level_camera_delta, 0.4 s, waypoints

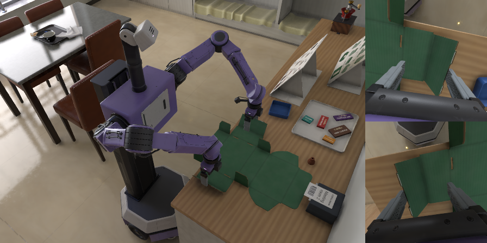R 67 1101 747, 1 100 1, 59 -2 81, 93. L 304 1101 1068, 0 100 -1, 59 1 81, 93. Base. Camera 1174, -4 71 71, 100 6 0

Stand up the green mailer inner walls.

R536490548502500498499 L465491453498500501499 B500500500
